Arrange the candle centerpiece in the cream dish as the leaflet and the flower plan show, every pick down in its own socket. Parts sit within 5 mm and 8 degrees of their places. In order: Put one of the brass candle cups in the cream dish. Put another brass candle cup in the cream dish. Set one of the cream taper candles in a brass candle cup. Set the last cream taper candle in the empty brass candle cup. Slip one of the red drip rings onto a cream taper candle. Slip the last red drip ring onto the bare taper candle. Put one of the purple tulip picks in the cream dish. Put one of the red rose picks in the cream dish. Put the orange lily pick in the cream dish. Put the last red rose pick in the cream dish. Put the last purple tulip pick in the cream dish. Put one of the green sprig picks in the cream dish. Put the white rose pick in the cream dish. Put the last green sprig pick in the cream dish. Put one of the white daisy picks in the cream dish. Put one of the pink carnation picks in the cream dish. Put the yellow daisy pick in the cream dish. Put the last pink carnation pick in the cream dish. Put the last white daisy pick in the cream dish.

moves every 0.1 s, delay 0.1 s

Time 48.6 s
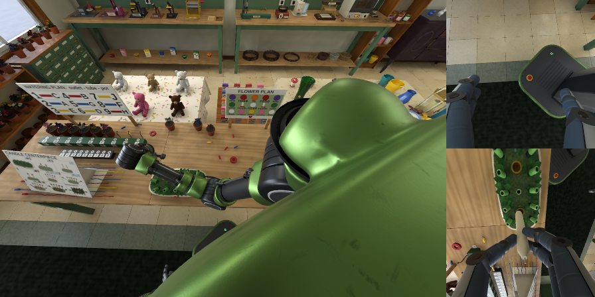C558 R407671332490599500500500400004t500488645i512511646m488508646e489647285 L430776212506589545598503482126t500575645i512426647m488426647e455656202 E458557

R499503499497500499500
R498503499497500499500
R499503499498500498500
R499502500498500498500
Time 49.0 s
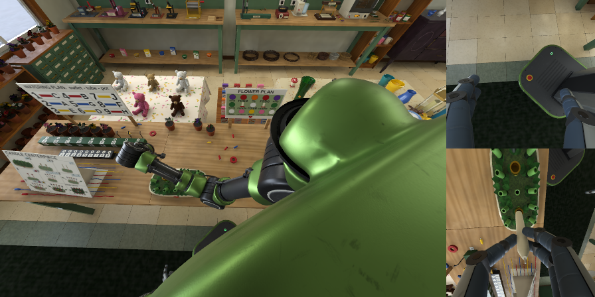C558 R407672332491600496501496400004t500488645i512511646m488508646e488647286 L430776212506589545598503482126t500575645i512426647m488426647e455656202 E458557

hold
hold
R500501498
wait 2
R500501497i500487494
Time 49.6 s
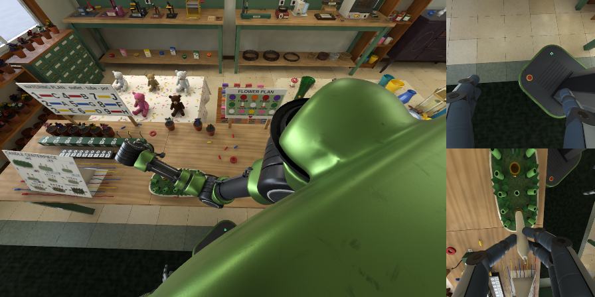C558 R407673332493600495500495400004t500488645i512511646m488508646e487646287 L430776212506589545598503482126t500575645i512426647m488426647e455656202 E458557

R500503497
R499505497
R500507498
R500508498
R500508498
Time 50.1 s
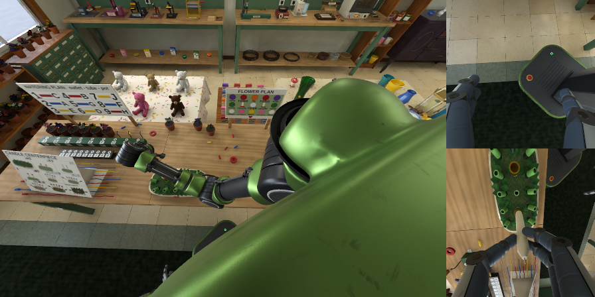C558 R407674332493600495501495400004t500488645i512511646m488508646e488646286 L430776212506589545598503482126t500575645i512426647m488426647e456656202 E458557

R500507498
R500507498
R500507498
R500507498
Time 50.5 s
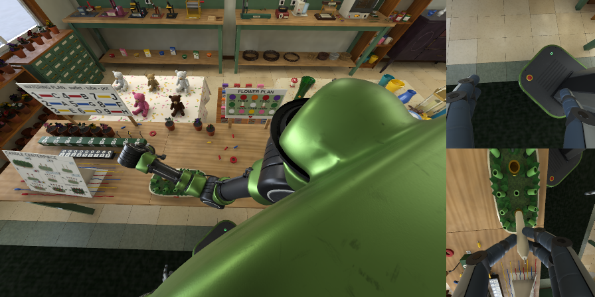C558 R407677332493600495500495400004t500488645i512511646m488508646e488646286 L430776212506589545598503482126t500575645i512426647m488426647e455656202 E458557

R499507498
R500507498
R500507498
R500507499
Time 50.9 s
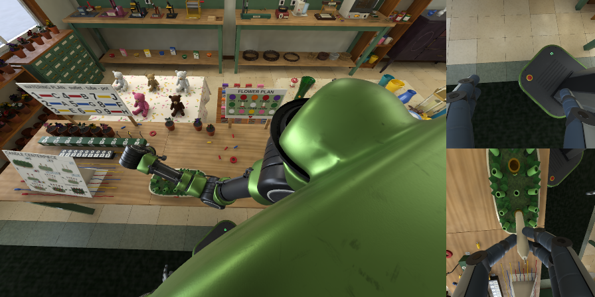C558 R407679332493600495500495400004t500488645i512511646m488508646e489647286 L430776212506589545598503482126t500575645i512426647m488426647e455656202 E458557

R500507499
hold
R500503498
R500500498
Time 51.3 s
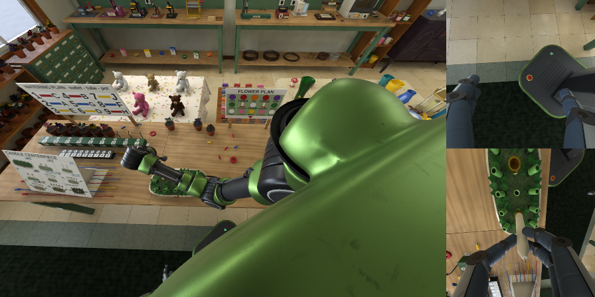C558 R406681332492600495500495400004t500488645i512511646m488508646e489647286 L430776212506589545598503482126t500575645i512426647m488426647e455656202 E458557

R500500498500500500500
hold
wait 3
Rt500508497i500492497m500494498
Rt500501500i500499500m500499500
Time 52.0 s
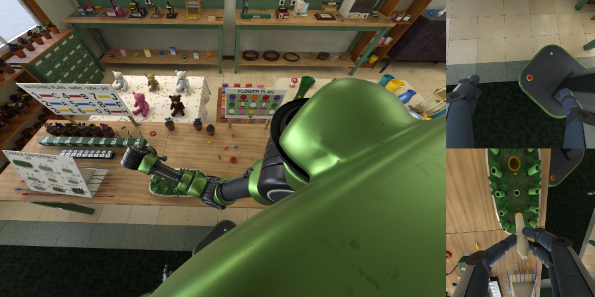C558 R406681332492600495500495400004t500488645i512511646m488508646e489647286 L430776212506589545598503482126t500575645i512426647m488426647e455656202 E458557

Rt500499500i500501500m500501500
Rt500498500i500502500m500502500
Rt500497499i500503499m500503499
Rt500494500i500506500m500509500
Rt500489500i500511500m500515500
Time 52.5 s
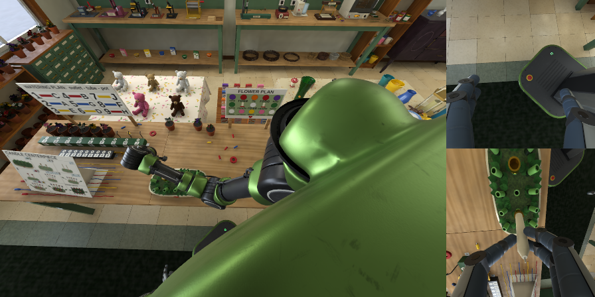C558 R406681332492600495500495400010t500485645i512514646m488511646e489647286 L430776212506589545598503482126t500575645i512426647m488426647e455656202 E458557

Rt500492501i500508500m500511500
Rt500496500m500506500
Ri500501500
R500495498
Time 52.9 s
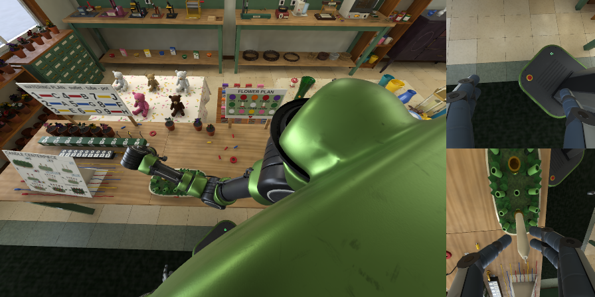C558 R406681332492600495500495400029t500476645i512522646m488523646e489647286 L430776212506589545598503482126t500575645i512426647m488426647e455656202 E458557

R500482498
R500468498
R500459498
R506457500500501500500
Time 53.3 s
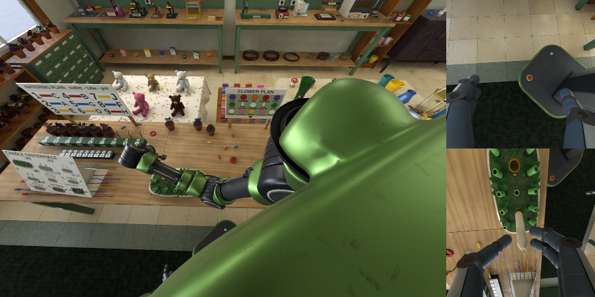C558 R407676332492600495500495400029t500477645i512523647m488523646e488646286 L430776212506589545598503482126t500575645i512426647m488426647e455656202 E458557

R520461504501504500500
R535467509501507500500
R551477513501509501500
R561487516501511501500 L501501498
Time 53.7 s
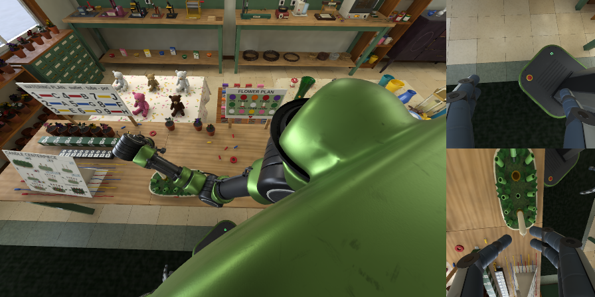C558 R412662334491600496497495400029t500477645i512523647m488523646e488646288 L430776212506589545598503482126t500575645i512426647m488426647e456656202 E458557

R566495517501511501500
R567500517501511500500
R568503517501511500500
R567505517502511500500
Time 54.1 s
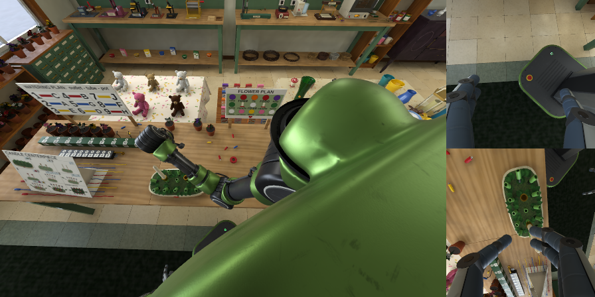C558 R436658341489599498483496402029t500477645i512523647m488523646e503652286 L430776212506589545598503482126t500575645i512426647m488426647e455656202 E458557

R567506518502511500500
R567506519501511500500
R567506519501511500500
R567506519501510500500
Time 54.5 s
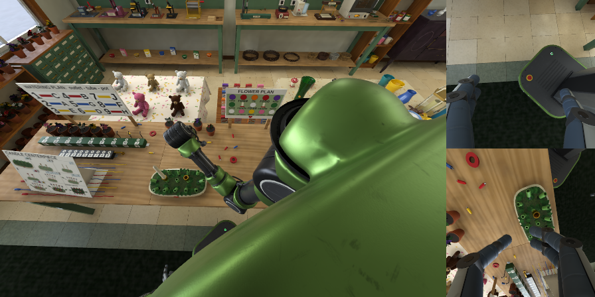C558 R457660347488599501471497404029t500477645i512523647m488523646e513655283 L430776212506589545598503482126t500575645i512426647m488426647e455656202 E458557

R566506520501510500500
R566506520501510500500
R566506520501511499500
R566507519501511499500
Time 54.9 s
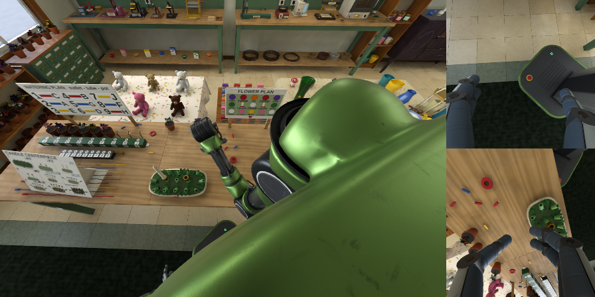C558 R479662355487599502460497408029t500477645i512523647m488523646e523656278 L430776212506589545598503482126t500575645i512426647m488426647e455656202 E458557

R566507518502511499500
R567507518502511499500
R568507517502511499500
R567507518502511499500
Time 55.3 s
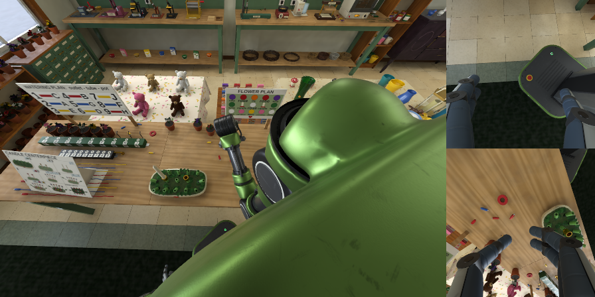C558 R502664362488599505448498414029t500477645i512523647m488523646e527656274 L430776212506589545598503482126t500575645i512426647m488426647e455656202 E458557

R567507518502512499500
R567507518502512499500
R568507518502512500500
R568507518502511500500
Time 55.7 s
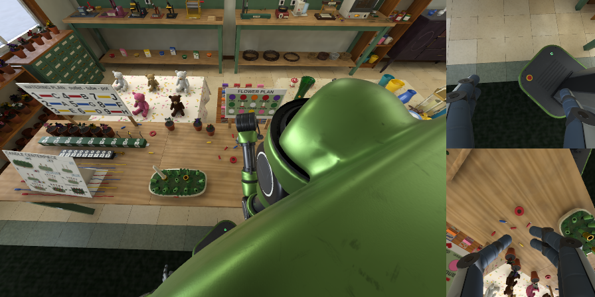C558 R528666369489599508436499423029t500477645i512523647m488523646e528656275 L430776212506589545598503482126t500575645i512426647m488426647e455656202 E458557

R568507518502511499500
R568507518502511499500
R568507518502511499500
R568507518502511499500
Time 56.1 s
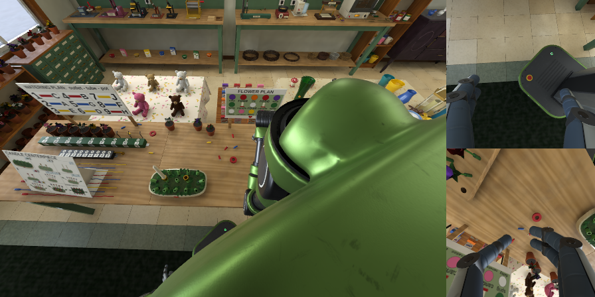C558 R549668375489599511428500431029t500477645i512523647m488523646e529656279 L430776212506589545598503482126t500575645i512426647m488426647e455656202 E458557

R568507517501511499500
R568506517501511499500
R568506517501511500500
R568506518502511500500
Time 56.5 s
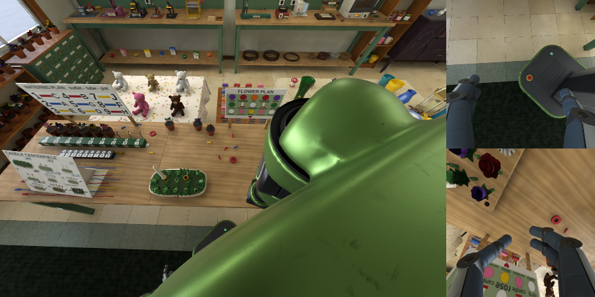C558 R572671381491599513419501441029t500477645i512523647m488523646e534655288 L430776212506589545598503482126t500575645i512426647m488426647e455656202 E458557

R568506518502511500500
R568507518501511500500
R568507519501511500500
R567508519501511500500
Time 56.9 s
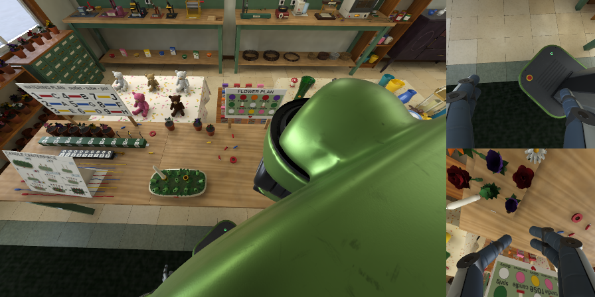C558 R595673387492598516412500452029t500477645i512523647m488523646e543651298 L429776212506589545598503482126t500575645i512426647m488426647e455656202 E458557

R566510519501511500500
R565514518501511500500
R563520517501511500500
R555525515501510500500
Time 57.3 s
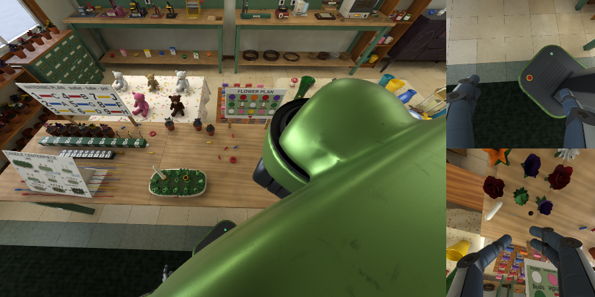C558 R621678395493598517406499465029t500477645i512523647m488523646e558643310 L429776212506589545598503482126t500575645i512426647m488426647e454656202 E458557

R540529511501508500500
R524526506501505499500
R511517502
hold
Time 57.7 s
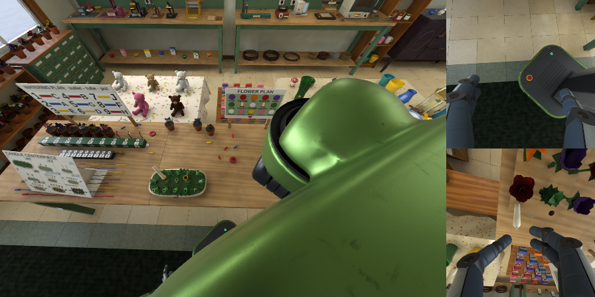C558 R634686399494598518404499473029t500477645i512523647m488523646e564638314 L429776212506589545598503482126t500575645i512426647m488426647e454656202 E458557

hold
hold
hold
R500508498
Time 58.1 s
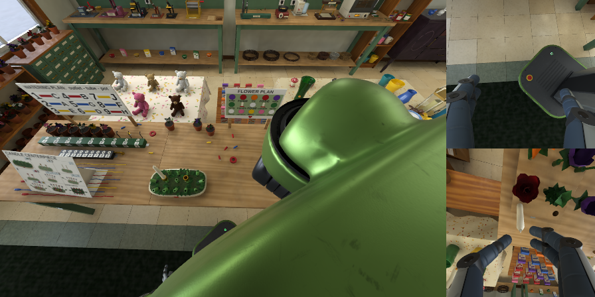C558 R635688399495598519404500473029t500477645i512523647m488523646e564638315 L429776212506589545598503482126t500575645i512426647m488426647e454656202 E458557

R500515498
R500520498
R500522498501501500500
R499522498
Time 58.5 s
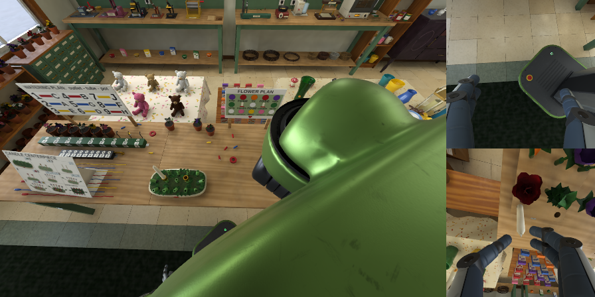C558 R635692399495598519404500473029t500477645i512523647m488523646e564637315 L429776212506589545598503482126t500575645i512426647m488426647e454656202 E458557

R499522498
R499521498
R500520498
R500513497
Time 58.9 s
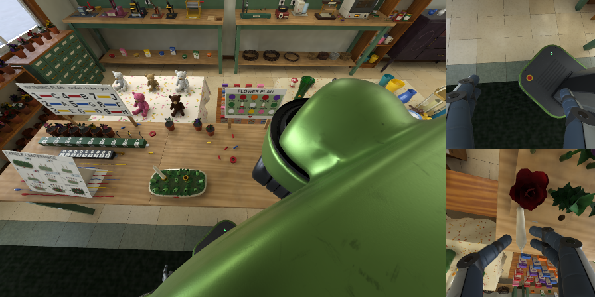C558 R635700400495598519403500474029t500477645i512523647m488523646e564637315 L429776212506589545598503482126t500575645i512426647m488426647e454656202 E458557

R500506497
hold
R499500497
hold
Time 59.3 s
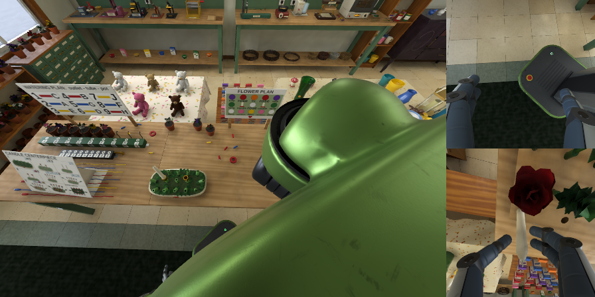C558 R635703400495598519403500474029t500477645i512523647m488523646e565637315 L429776212506589545598503482126t500575645i512426647m488426647e454656202 E458557

hold
Rt500504500i500495500m500495500
hold
Ri500495500m500495500
Rt500504500i500495500m500495500
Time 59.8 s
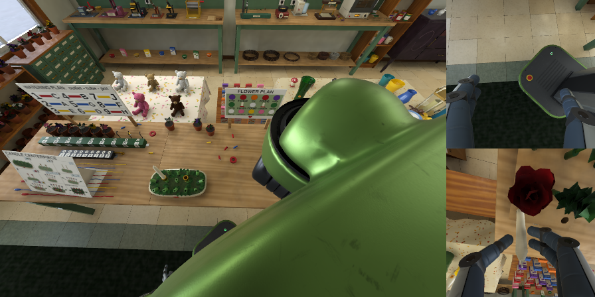C558 R635704400495598519403500474022t500480645i512519647m488519647e564637315 L429776212506589545598503482126t500575645i512426647m488426647e454656202 E458557

Rt500504500i500495500m500495500
Ri500495500m500495500
Rt500504500i500495500m500495500
Rt500504500i500495500m500495500
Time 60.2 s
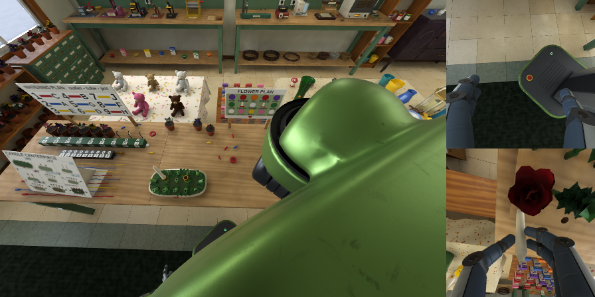C558 R635704400495598519403500474013t500484645i512514647m488514647e565637315 L429776212506589545598503482126t500575645i512426647m488426647e454656202 E458557

Rt500499500i500499500m500495500
Rm500495500
Ri500500499m500495500
Rt500501500i500498500m500499500
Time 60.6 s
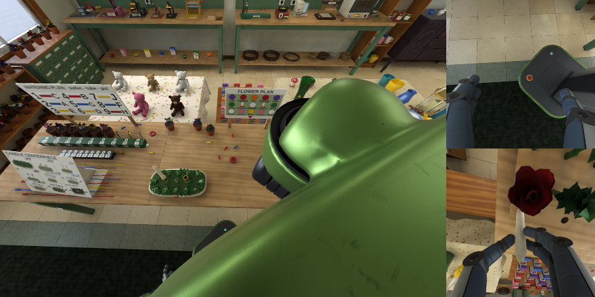C558 R635703400495598519403500474010t500483645i512513647m488508647e565637315 L429776212506589545598503482126t500575645i512426647m488426647e454656202 E458557

Rt500507498i500494498m500497498
Rt500512496i500491497m500494497
R500493497m500494497
R500482498i500490496m500494497
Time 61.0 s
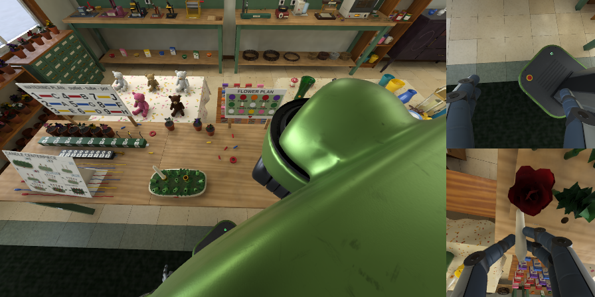C558 R635704400495598519403500474006t500486645i512512647m488506646e565637315 L429776212506589545598503482126t500575645i512426647m488426647e454656202 E458557

R499471498m500494497
R496464498i500489496
R487463497501498501500t500510496
R472463497502495501500
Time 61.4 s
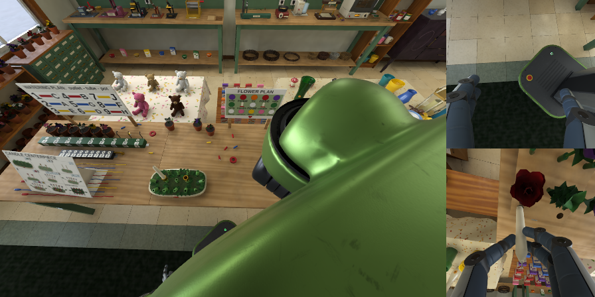C558 R634694400495598520403500474005t500486645i512511647m488505645e564638315 L429776212506589545598503482126t500575645i512426647m488426647e454656202 E458557

R457468496503492502500t500510496i500488495
R445472495503490502500t500511495i500486494m500494498
R438478492503489502500t500512495i500485494
R435482490503488502500
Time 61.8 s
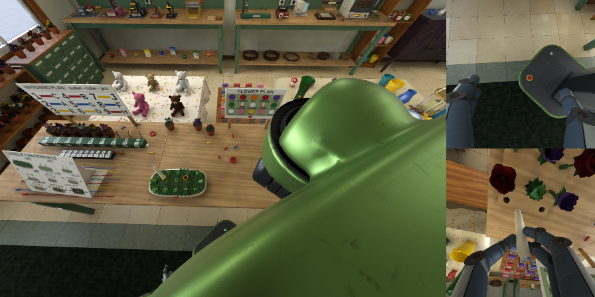C558 R620683399492597522406500466003t500487644i512512647m488504645e557643310 L429776212506589545598503482126t500575645i512426647m488426647e454656202 E458557

R434486487503488502500i500485493
R434489486503488502500
R434491484502488502500
R434492482502488502500
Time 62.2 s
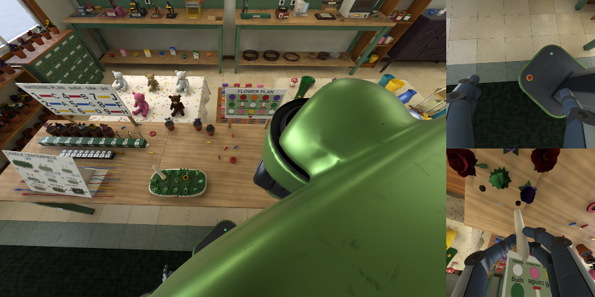C558 R597678396488596524412500453003t500487644i512512647m488504645e546650301 L429776212506589545598503482126t500575645i512426647m488426647e454656202 E458557

R435492480501489502500
R435493478501489501500
R436493476500488501500
R436493474500488501500
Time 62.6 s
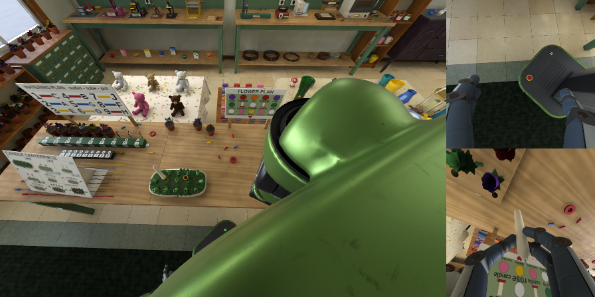C558 R575675389484596524419501442003t500487644i512512647m488504645e537654291 L429776212506589545598503482126t500575645i512426647m488426647e455656202 E458557

R437492473500488502500
R437493472499488502500
R438493471499488501500
R438493471498488501500
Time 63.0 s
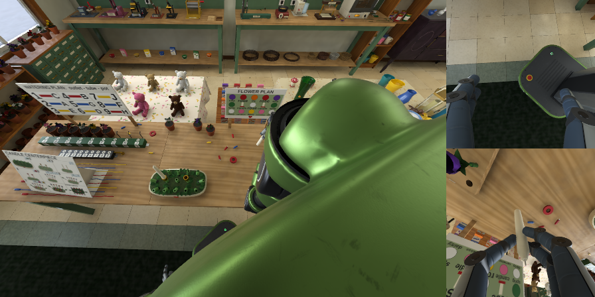C558 R551672380479596520429500430003t500487644i512512647m488504645e529656278 L430776212506589545598503482126t500575645i512426647m488426647e455656202 E458557

R438493471498488501500i500484492m500496498
R438493471498488501500
R438493471499488501500
R437493472499488501500
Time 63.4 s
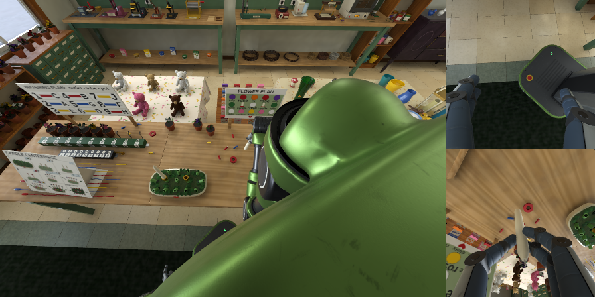C558 R532669372477596516438498422003t500487644i512511647m488504645e527656271 L430776212506589545598503482126t500575645i512426647m488426647e455656202 E458557

R437493472499489501500
R437493472499489501500
R437494471499489501500
R437494470499488500500
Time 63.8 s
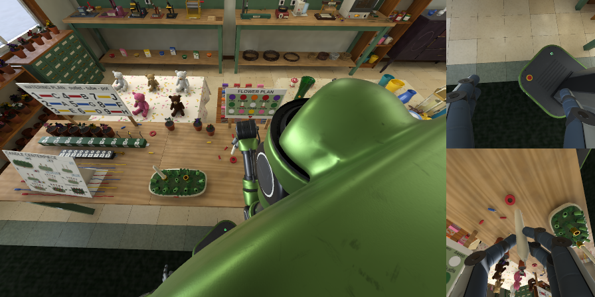C558 R511667363475596512449498414003t500487644i512511647m488504645e529656264 L430776212506589545598503482126t500575645i512426647m488426647e455656202 E458557

R437495470499489500500
R437494470499489500500
R437495470500489500500
R436495470500489499500
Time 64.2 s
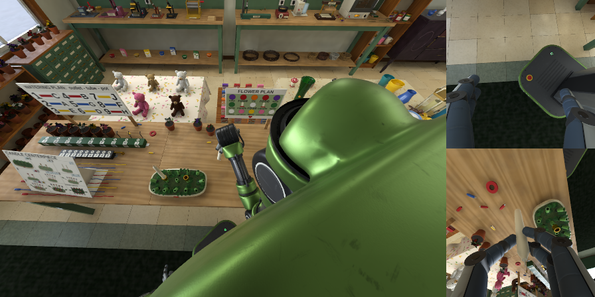C558 R490664353475596508460497408003t500487644i512511647m488504645e532656264 L430776212506589545598503482126t500575645i512426647m488426647e455656202 E458557

R436496470500489499500i500483492m500497499
R435496470499490499500
R436497470499490498500
R436500470500491498500
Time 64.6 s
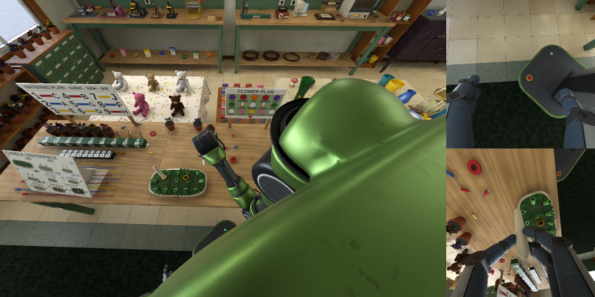C558 R468663344476597505472498404003t500487644i512511647m488504645e530656270 L430776212506589545598503482126t500575645i512426647m488426647e455656202 E458557

R437505471500491498500
R439512472501491498500
R448519476501491498500
R462525482501493498500
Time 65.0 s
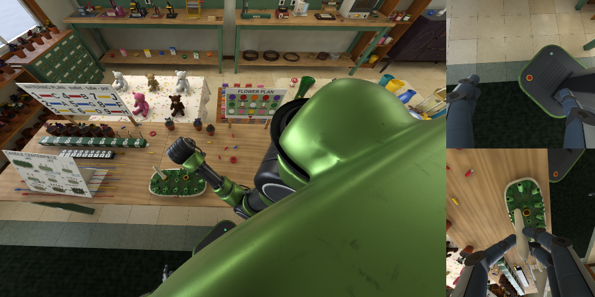C558 R448665334479598503482499402003t500487644i512511647m488504645e521656276 L430776212506589545598503482126t500575645i512426647m488426647e455656202 E458557

R478523489500496499500
R490515494
hold
Rt500506498i500486494m500501501
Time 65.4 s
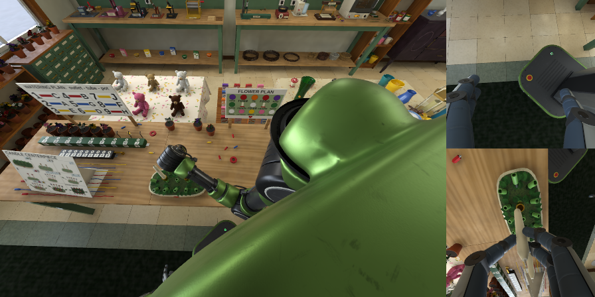C558 R440672331480598503487500401003t500487644i512511647m488504645e519656277 L430776212506589545598503482126t500575645i512426647m488426647e456656202 E458557

hold
hold
R499501498499500499500
R499501499498500498500
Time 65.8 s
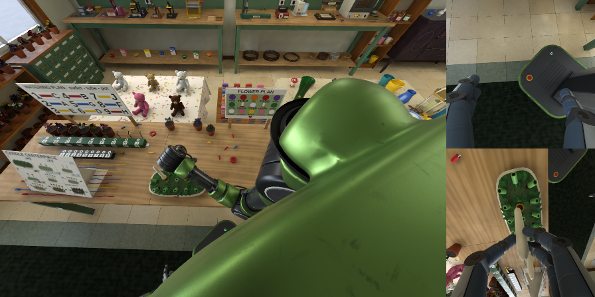C558 R440672331480598502487500401004t500487644i512511647m488505646e519656276 L430776212506589545598503482126t500575645i512426647m488426647e455656202 E458557

R498501499497500498500
R498501500497500498500
R498502499497500498500
R499502499497500498500
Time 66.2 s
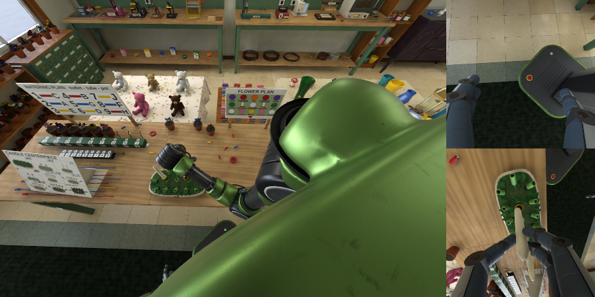C558 R439672332482598499487497401004t500487644i512511647m488504646e517656278 L430776212506589545598503482126t500575645i512426647m488426647e455656202 E458557

R499502498497500498500
R498501499497500498500
R498502499497500497500
hold
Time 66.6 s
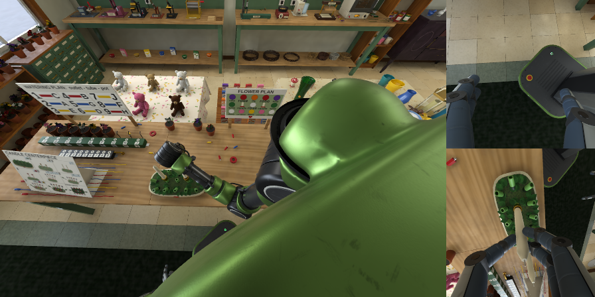C558 R439673332484599495487493401004t500487644i512511647m488504646e514655279 L430776212506589545598503482126t500575645i512426647m488426647e455656202 E458557

hold
R499500498499500499500
R500500498
hold
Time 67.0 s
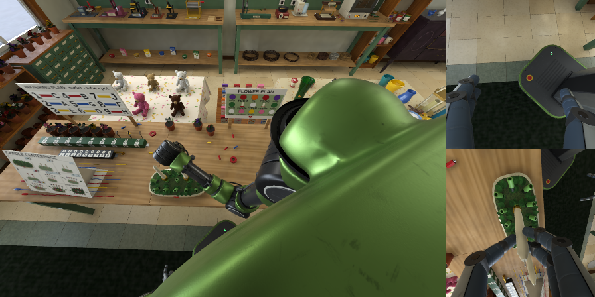C558 R439673332486599493487492401004t500487644i512511647m488504646e513655280 L430776212506589545598503482126t500575645i512426647m488426647e456656202 E458557

hold
R500502498501500501500
R500503497
R500505497501500502500
R500506497
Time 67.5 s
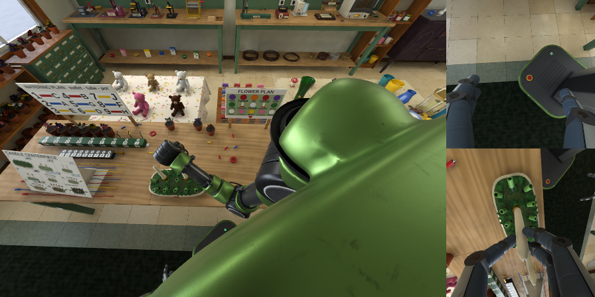C558 R439673332486599494487492401004t500487644i512511647m488504646e513655279 L430776212506589545598503482126t500575645i512426647m488426647e456656202 E458557

R500507497
R500508498
R500508498
R500508498
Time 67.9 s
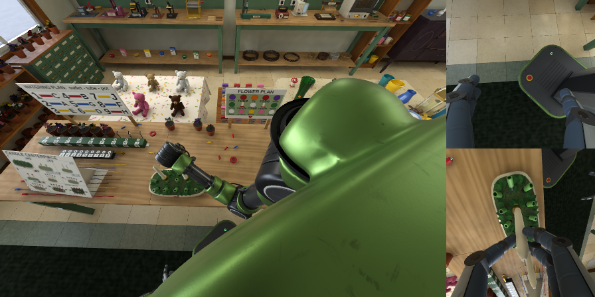C558 R439675332485599494487492401004t500487644i512511647m488504646e515655279 L430776212506589545598503482126t500575645i512426647m488426647e455656202 E458557

R500507498
R501507497
R501507497
R500508497
